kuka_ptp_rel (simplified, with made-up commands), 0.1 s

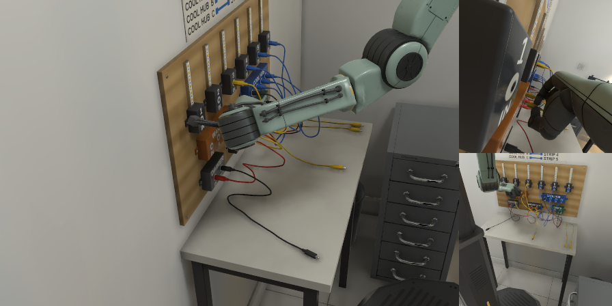R joints -62 25 57 -60 -109 129, 492 318 195, 45 -26 -85, 28 -86 42, 0, tips 23 45 128, 25 69 131, 8 54 75, -14 52 67. Torso joints 801. Base. Camera -223 1052 780, 61 -59 -53, -72 -69 -6

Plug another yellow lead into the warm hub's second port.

PTP_REL {A1 0.23, A2 0.48, A3 -0.67, A4 -0.02, A5 0.29, A6 0.05}
